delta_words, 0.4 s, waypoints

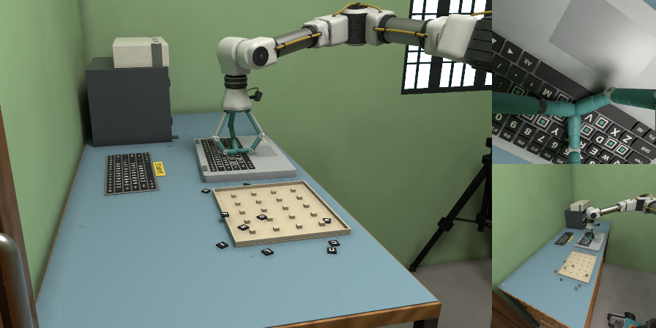R -28 415 1231, 0 100 0, 22 0 -97, 0, tips 0 -4 165, 5 3 166, -6 4 166. Base. Camera 415, 0 33 95, 100 0 0

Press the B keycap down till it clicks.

R right 1 up 18 near 22 tipaway 0t500495502i502501501m498501501 B500500500
